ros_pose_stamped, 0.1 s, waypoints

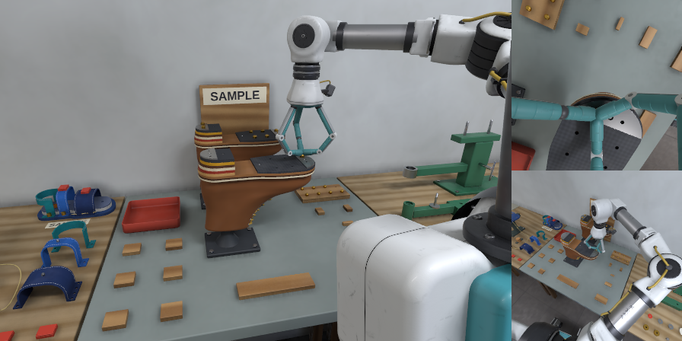R 591 -116 196, 0 0 -100, -97 25 0, 0, tips 0 -6 167, 6 1 165, -5 3 165. Base. Camera -75 247 485, 87 -32 -38, -34 -94 0
pose: {position: {x: 0.5911, y: -0.1156, z: 0.1963}, orientation: {x: -0.614, y: 0.789, z: 0.002, w: 0.001}}
gripper: {position: 0.0000}
thumb: {thumb_x: 0.0000, thumb_y: -0.0056, thumb_z: 0.1667}
index: {index_x: 0.0058, index_y: 0.0012, index_z: 0.1645}
middle: {middle_x: -0.0047, middle_y: 0.0026, middle_z: 0.1647}
base: {forward: 0.0000, left: 0.0000, turn_left: 0.000}

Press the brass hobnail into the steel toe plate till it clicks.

pose: {position: {x: 0.6088, y: -0.1362, z: 0.2055}, orientation: {x: -0.613, y: 0.790, z: -0.002, w: 0.000}}
gripper: {position: 0.0007}
thumb: {thumb_x: 0.0000, thumb_y: -0.0031, thumb_z: 0.1644}
index: {index_x: 0.0016, index_y: 0.0014, index_z: 0.1638}
middle: {middle_x: -0.0016, middle_y: 0.0011, middle_z: 0.1639}
base: {forward: 0.0002, left: 0.0006, turn_left: 0.000}
